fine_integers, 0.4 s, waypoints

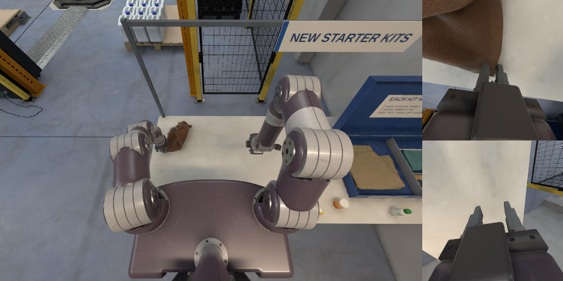R 398 -214 1041, 42 -3 -91, 91 0 42, 50. L 471 306 816, 1 0 -100, -100 -1 -1, 18. Base. Head 0 62. Camera 7 0 1828, 47 0 -88, 0 -100 0
39779,-21385,104059,19776,19663,4020,5001,47120,30628,81554,-22266,22073,-24,1807,0,0,0,-14,10836

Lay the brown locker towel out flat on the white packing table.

39785,-21353,104065,19774,19663,4013,5001,47509,30647,81394,-22415,22227,298,977,9,10,2,-21,10837
